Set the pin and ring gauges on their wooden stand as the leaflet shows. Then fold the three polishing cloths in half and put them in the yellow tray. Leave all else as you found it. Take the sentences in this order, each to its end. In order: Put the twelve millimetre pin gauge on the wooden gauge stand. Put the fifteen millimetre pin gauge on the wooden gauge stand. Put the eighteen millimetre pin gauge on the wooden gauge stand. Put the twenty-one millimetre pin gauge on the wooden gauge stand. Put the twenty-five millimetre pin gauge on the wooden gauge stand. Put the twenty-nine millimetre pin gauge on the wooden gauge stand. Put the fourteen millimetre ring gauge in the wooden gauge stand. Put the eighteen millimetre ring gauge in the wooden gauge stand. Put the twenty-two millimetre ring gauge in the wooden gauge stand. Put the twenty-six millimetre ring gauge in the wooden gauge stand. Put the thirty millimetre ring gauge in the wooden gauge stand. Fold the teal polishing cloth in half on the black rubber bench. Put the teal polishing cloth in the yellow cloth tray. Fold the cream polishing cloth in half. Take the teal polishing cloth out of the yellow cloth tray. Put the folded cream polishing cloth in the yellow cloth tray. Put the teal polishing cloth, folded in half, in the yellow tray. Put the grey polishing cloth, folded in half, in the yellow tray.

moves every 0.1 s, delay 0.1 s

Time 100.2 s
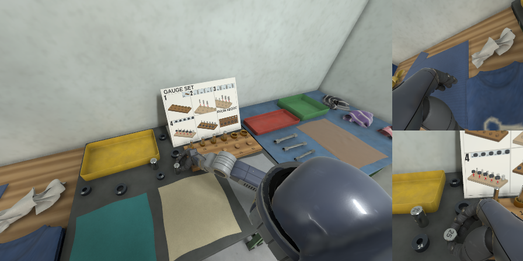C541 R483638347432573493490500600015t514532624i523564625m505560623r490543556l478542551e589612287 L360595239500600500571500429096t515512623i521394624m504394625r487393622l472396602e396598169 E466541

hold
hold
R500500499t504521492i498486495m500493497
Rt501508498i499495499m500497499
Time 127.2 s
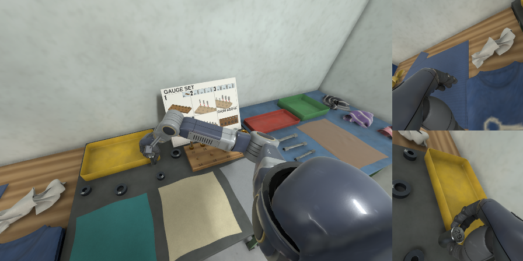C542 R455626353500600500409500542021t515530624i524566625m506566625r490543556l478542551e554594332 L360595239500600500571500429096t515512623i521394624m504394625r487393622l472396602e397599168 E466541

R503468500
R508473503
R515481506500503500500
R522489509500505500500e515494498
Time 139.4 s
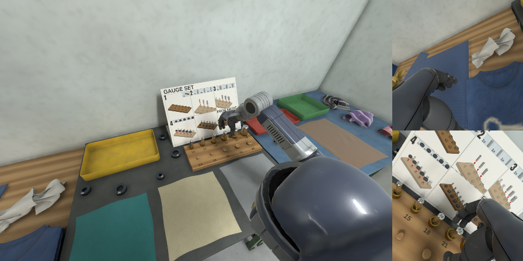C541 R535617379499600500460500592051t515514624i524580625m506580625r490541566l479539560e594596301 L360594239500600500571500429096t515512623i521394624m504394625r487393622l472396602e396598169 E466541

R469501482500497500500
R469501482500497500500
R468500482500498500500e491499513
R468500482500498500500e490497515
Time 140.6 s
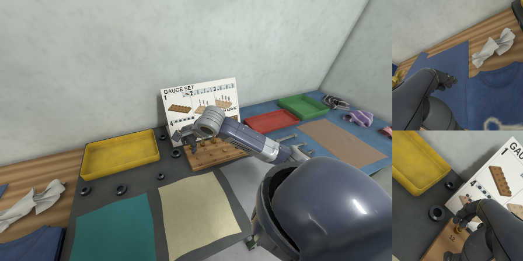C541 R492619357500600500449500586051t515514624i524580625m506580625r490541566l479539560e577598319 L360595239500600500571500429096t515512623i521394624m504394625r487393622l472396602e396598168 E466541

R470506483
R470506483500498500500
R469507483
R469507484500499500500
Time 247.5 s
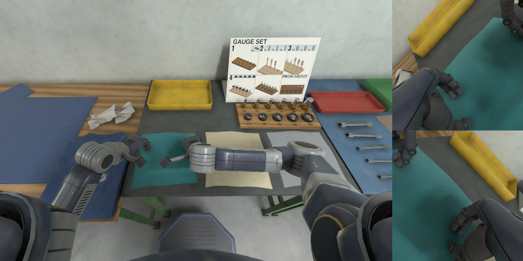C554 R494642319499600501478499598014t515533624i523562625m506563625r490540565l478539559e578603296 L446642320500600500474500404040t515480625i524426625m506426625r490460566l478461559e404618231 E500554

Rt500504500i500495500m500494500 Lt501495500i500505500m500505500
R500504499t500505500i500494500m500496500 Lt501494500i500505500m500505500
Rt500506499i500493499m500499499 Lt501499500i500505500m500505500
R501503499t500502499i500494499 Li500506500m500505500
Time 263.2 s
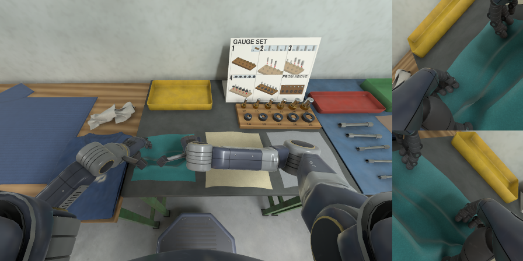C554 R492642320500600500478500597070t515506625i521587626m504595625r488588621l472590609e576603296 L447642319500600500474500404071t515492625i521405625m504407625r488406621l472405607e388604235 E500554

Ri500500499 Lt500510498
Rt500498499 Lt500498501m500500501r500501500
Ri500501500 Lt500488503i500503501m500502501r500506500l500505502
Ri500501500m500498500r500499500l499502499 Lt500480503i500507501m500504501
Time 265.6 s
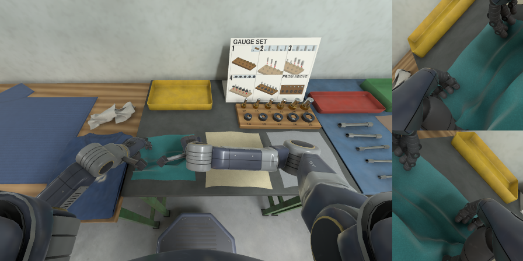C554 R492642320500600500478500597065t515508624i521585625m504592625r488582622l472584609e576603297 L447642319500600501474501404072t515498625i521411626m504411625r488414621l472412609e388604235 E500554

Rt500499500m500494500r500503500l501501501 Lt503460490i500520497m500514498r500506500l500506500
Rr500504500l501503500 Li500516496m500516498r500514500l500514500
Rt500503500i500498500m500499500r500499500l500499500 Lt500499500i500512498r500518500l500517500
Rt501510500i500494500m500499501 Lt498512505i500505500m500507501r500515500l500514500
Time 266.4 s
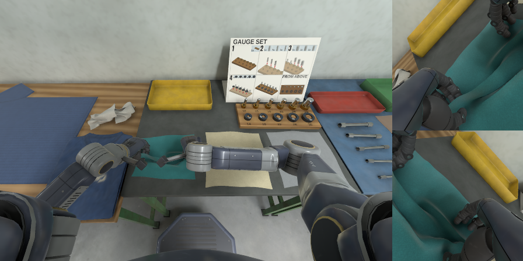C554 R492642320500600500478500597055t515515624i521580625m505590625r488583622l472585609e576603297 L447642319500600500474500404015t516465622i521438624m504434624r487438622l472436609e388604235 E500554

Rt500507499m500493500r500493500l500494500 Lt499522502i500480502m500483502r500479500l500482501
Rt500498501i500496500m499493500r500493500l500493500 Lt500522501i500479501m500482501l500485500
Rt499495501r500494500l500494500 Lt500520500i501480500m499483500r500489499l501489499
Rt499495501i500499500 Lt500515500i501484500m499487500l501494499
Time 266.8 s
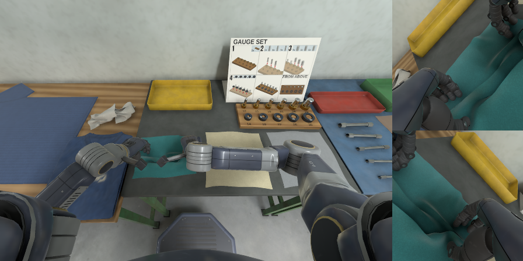C554 R492642320500600501478499598035t516529623i521573625m504586625r488576622l472578609e576603297 L447642318500600500474500404043t515482624i520425625m504424625r487420622l472420611e388604235 E500554

Ri500498500m500496500r500497500l500498500 Lt500511500i501487500m499490501
Rt500496501i500499500 Lt500509500
Rt500495501 Lm500495501
Rl500499500 Lt500496500i500502500m500498501r500502500l500502500
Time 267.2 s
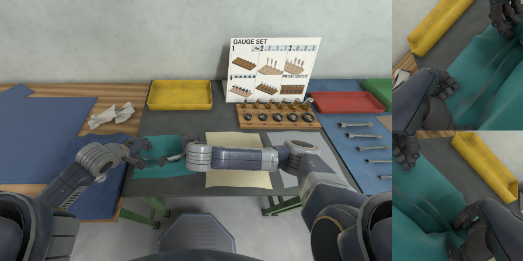C554 R492642320500600501478499598035t516527623i521572625m504582625r488572622l472574609e576603296 L447642318500600500474500404066t515493624i521409625m504414624r487415621l473414610e388604235 E500554

Lt501479499i499511501m500503501
Lt502464495i499519500m500508500
Lt503456489i499522498m500512499
Lt503469490i500520497m500513498r500505500l500505500
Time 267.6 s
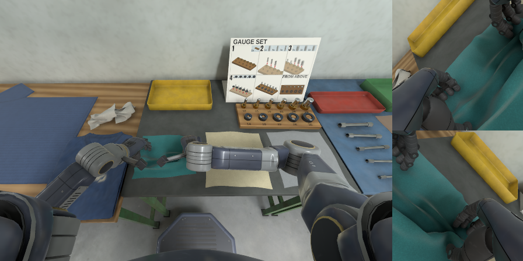C554 R492642320500600501478500598036t516526623i521573625m504581625r488571622l472573609e576603297 L447642318500600500474501404049t515480624i521416626m504415625r487417621l473416610e388604235 E500554

Rt499495501 Lt499527504i500497500m500495501r500498500l500498500
Li500490501
Li500488501
Lt499513501i500488500m500494501
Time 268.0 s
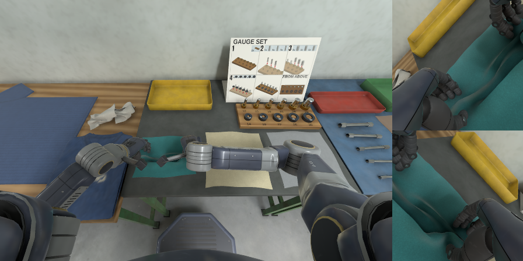C554 R492642320500600500478500598036t515526624i521573625m504581625r488571622l472573609e576603296 L447642318501600501474501404041t516478623i521423625m504421625r487417622l472415610e388604234 E500554

Lt499509501i500490500m500495501
Lt499508501m500494501
Rt500498500i500498500 Lt499497500i500502500m500502501r500504500l500503500
Rt500507499i500494499m500496500 Lm500504500r500505500l500504500
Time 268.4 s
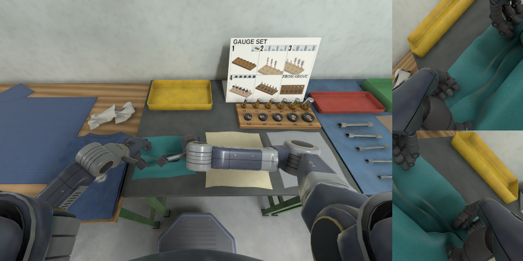C554 R492642320500600500478500598036t515525624i521573625m504580625r488571622l472573609e576603296 L447642318500600500474500404057t515487625i521411625m504418625r487415621l473414610e388604235 E500554

Rt501517496i500489498m500493500 Lt500496500i500505500m500505500r500505500
Rt502524493i500484497m500491499r500499500l500499500 Li500505500r500505500l500503499
Rt502520493i500488497m500490499r500497500l500497500 Li500505500m501500500r500505500l500503500
Rt501512495i500491498m500489498r500496500l500495500 Lt500496500i500505500r500505500l500504500
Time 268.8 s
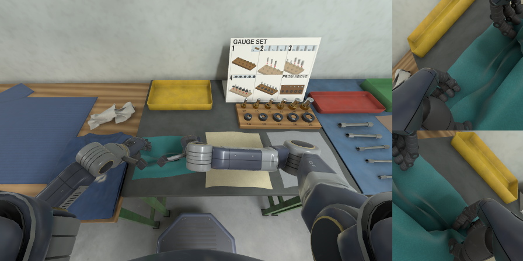C554 R492642320500600501478499597016t516540620i521562623m504579625r488571622l472573609e576603296 L447642318500600500474500404054t515486625i521416625m504419625r487421622l473418609e388604235 E500554

Rm500490498r500495500 Lt500501500i500505500r500505500l500505500
Rt501508497i499492498m500492499l501496500 Li500505500r500505500
Rt501509497i499491498m500493500r500497500l501497500 Li500505500r500505500l500504500
Rm500494500r500498500l500497500 Li500505500r500505500l500505500
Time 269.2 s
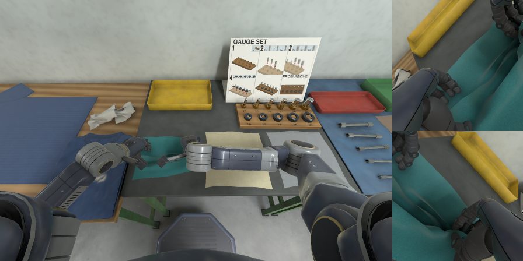C554 R492643320500600500478500597004t517546619i521559623m504570623r488566622l472568609e576603296 L447642318500600500474500404052t515486625i521420625m504418625r487428622l473424609e388604235 E500554

Rt501510496i500490497m500493499r500497500l500497500 Lm499499500r500505500l500505500
Rt501511495i500489496m500493499r500497500l500497500 Li500505500r500505500l500505500
Rr500497500 Lt500499500i500501500r500502500l500501500
Rt501512495i499489496l500498500 Lt500488499i500506499m500503500r500491500l500493500
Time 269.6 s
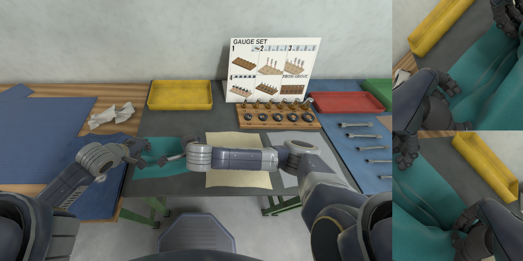C554 R492642320500600500478500597002t516546619i521559624m504567624r488562622l472564609e576603296 L447642318500600500474500404053t515487625i521420626m504418625r487434622l472430609e388604235 E500554

Ri499488496m500495499 Lt501477496i500512498m500506499
Rm500494499r500499500 Lt502469493i500517498m500509499l500495500
Rt502512495i499487496r500499500l500499500 Lt502472493i500514498m500511499r500501500l500502500
Rr500499500 Lt501484495i500511498m500513499r500506500l500506500
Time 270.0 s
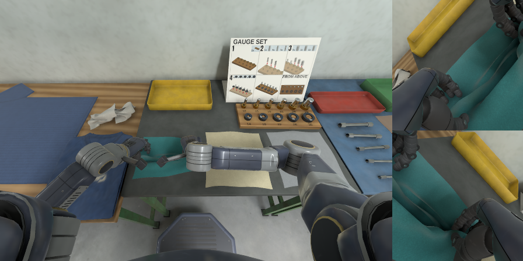C554 R492642320500600500478500597002t516546620i521559624m504567624r488560621l472562609e576603296 L447642318500600500474500404027t516467622i521431624m504420624r487426622l472423609e388604235 E500554

Rt502513494m500494499r500499500l500499500 Lt501492498i500508498m500513499r500507500l500507500
Rt502514494i500487495r500499500l500499500 Lt500495499i500507499m500512499r500507500l500507500
Ri500486495m500494499 Lt500494498m500510498r500505500l500505500
Rr500499500l500499500 Lt500493498i499508498m500510499r500505500l500505500
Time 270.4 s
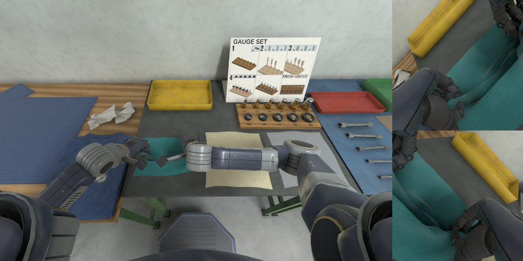C554 R492642320500600500478500597002t516546620i521559625m504566624r488559621l472561609e576603296 L447642318500600501473501404005t517454618i521440623m504429624r487433622l472431609e388604235 E500554

Rt502515493m500493498 Lt500492497i499509497m500509499r500504500l500504500
Rr500499500l500499500 Lt501491497i499510497r500503500
Lt501491496i500511496m501509498r500503500l500503500
Li500512496
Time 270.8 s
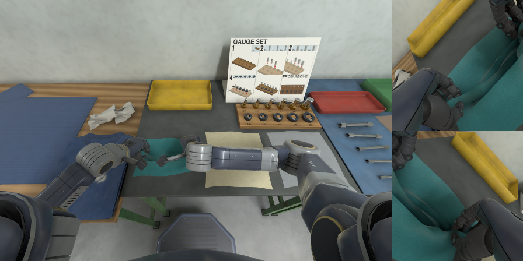C554 R492642320500600500478500597001t517546620i522559625m504566624r488558621l472560609e576603296 L447642318501600501473501404002t517453619i521439624m504434624r487439622l472437609e388604235 E500554

Ri499485495 Lt501490496r500502500l501502500
Li499513496m500508498
R500500499500500500500m500493498 L500500499500500500500r500501500l500501500
R500500499i498485494m500492498r500499500l500499500 Lt500489495m500509498r500501500l500502500
Rt502516492 L500500499i499514495r500502500
Lt501488494m500506498l500502500
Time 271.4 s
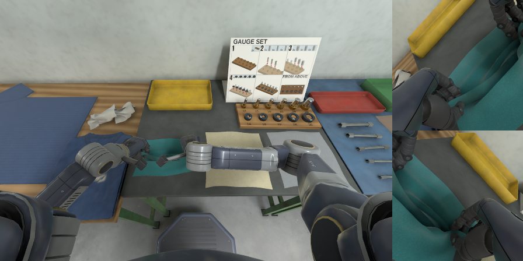C554 R492642320500600500478500597001t516545621i522558625m504565625r488557621l472559609e576603296 L447642319501600501473501404000t517453619i521439625m504439624r487441622l472440609e388604234 E500554

R501500499 L501500499500500500500i499515495r500502500
Lt501487494
L500500499l500501500
R501500499 Li499515495m500506499r500501500
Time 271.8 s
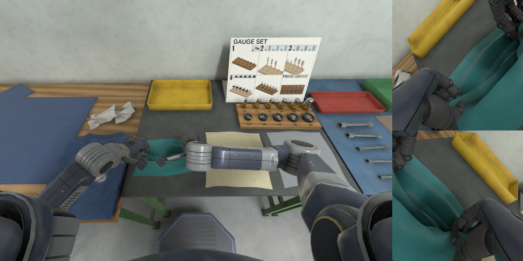C554 R492642320500600500478500597001t516546621i521558625m504564625r488557621l472559609e576603296 L447642318501600501473501404000t517453620i521440625m504440624r487444622l472442609e388604235 E500554

L501499499i499516494m500506498l500501500
Lt501486493r500501500
Lt501485493i500516494m501506498r500501500l500501500
Lr500501500
hold
Rt502513494i499487495m500494498r499501500l500501500 Lt500489495i499514495m500504498r500499500l500499500
Rt500499500i500497498m500498499r499506501l500505500 Lt499502501i499505498m500498500r500494500l500494500
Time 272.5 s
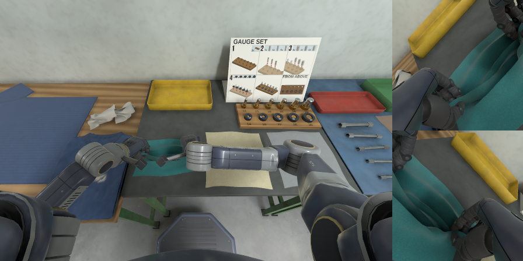C554 R492642320500600500478500597001t516546621i521558625m504564625r488556621l472559609e576603296 L447642319501600501473501404000t517453620i522440625m504441624r487445622l472443609e388604235 E500554

Rt499485503i500506500m500502500r500510500l500508500 Lt498516504i499495500m500493501r500488500l500491500
Rt499481504i500509500m500503501r500510500l500508500 Lt498520504i499492500m500491501r500489500l500492500
Rt499482503i500511501m500504501l501507500 Lt498520503l501492500
Rt500491501i500506500 Lt499509501r500497500
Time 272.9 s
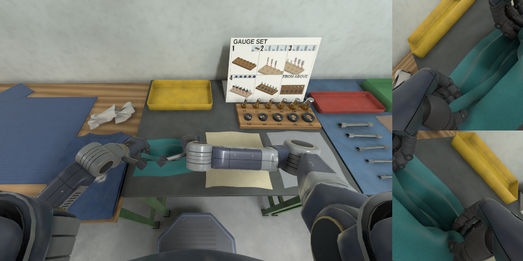C554 R492642320500600500478500597020t515531624i521565625m504567625r487566621l472567609e576603296 L447642318501600501473501404020t515469624i521435625m504434625r487434622l472434609e388604235 E500554

Rt500497500i500502500
R500499499i500499500m500499500l500501500 Lt500499500i500501500m500501500
Rt500492500i500508500m500508500r500509500l500509500 Lt500507500i500492500m500492500r500492500l500492500
Rt500488500i500512500m500512500r500512500l500511500 Lt500512500i500488500m500488500r500488500l500489500
Ri500510500l500510500 Ll500490500
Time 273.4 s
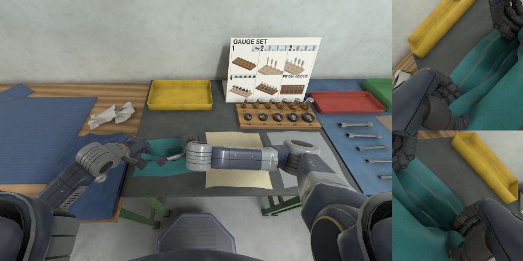C554 R492642320500600500478500597030t515524624i521569625m504569626r487570622l473572609e576603296 L447642318501600501473501404029t515475624i521431626m504431625r487430622l473428610e388604235 E500554

hold
Lt500504500
hold
hold
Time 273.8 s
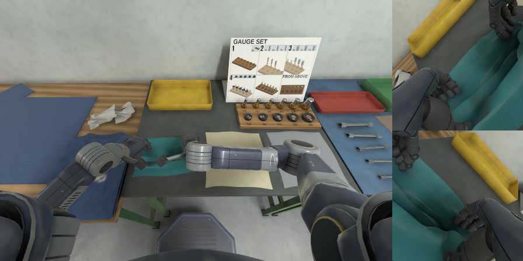C554 R492642320500600500478500597051t515514624i521579625m504580626r487580621l473582610e576603296 L447642318501600501473501404051t515486624i521420626m504420625r487420622l473418610e388604235 E500554

Ri500501500r500501500l500501500 Lr500499500l500499500
Rt500492500i500509500m500509500r500509500l500509499 Lt500508500i500491500m500491500r500491500l500491499
Rt500487500i500514500m500513500r500514500l500513498 Lt500512500i500487500m500487500r500486500l500487498
Lt500511500
hold
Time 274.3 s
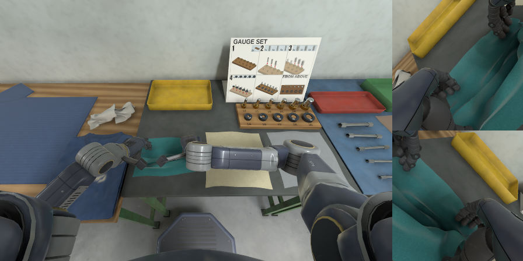C554 R492642320500600500478500597071t515504624i521590626m504590626r487591622l472593608e576603296 L447642318501600501473501404070t515496625i521410626m504410626r487409622l472407608e388604235 E500554

Ri500501500 Li500498500m500498500r500499500
Lr500499500
Rt500492500i500508500m500509500r500508500l499507497 Lt500509500i500491500m500490500r500491500l499493497
Rt500487499i500510500m500514500r500513500l500507497 Lt500513499i500487499m500486500r500490500l499490495
Rl500508496 Lr500492500l499490495
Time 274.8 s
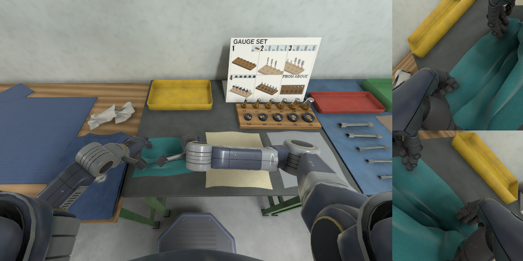C554 R492642320500600500478500597082t515499624i521595626m504595626r487596622l473595607e576603296 L447642318501600501473501404082t515502625i521404626m504405626r487404622l473406607e388604235 E500554

Ri500505499l500506497 Lr500494500
hold
hold
hold
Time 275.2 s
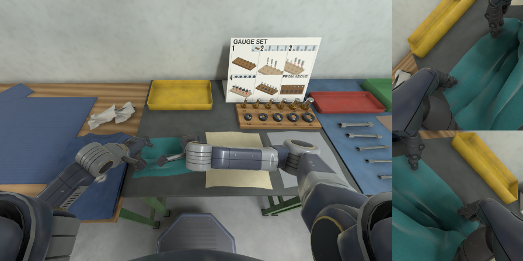C554 R492642320500600500478500597096t515488623i521605625m504606626r487607622l472603603e576603296 L447642318501600501473501404096t515512623i521396625m504394626r487393622l472396603e388604235 E500554

hold
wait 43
R502500499498500500500 L499501500498500500500
R503501500496500500500 L499501501495499501500
R503498502494500500500 L498498503493499501500
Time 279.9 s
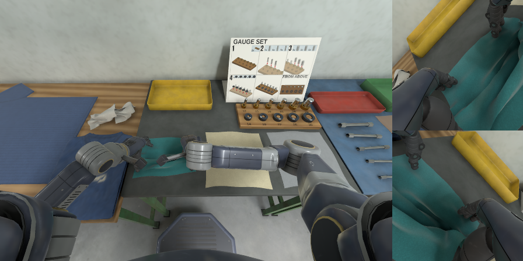C554 R492642320500600498478502597096t515488623i521605625m504607625r487607622l472604602e576603296 L447642319501600499473499404096t515512623i521396625m505394625r487393622l472396602e388604236 E500554

R503496503492500500500 L499496505491499501500m499500500
R502495504491501500500m499499500 L499495506490499501500
R502495503491501500500m499499500 L499495506491500501500m498499500
R502498503494500500500m499499500 L500499506494500500500
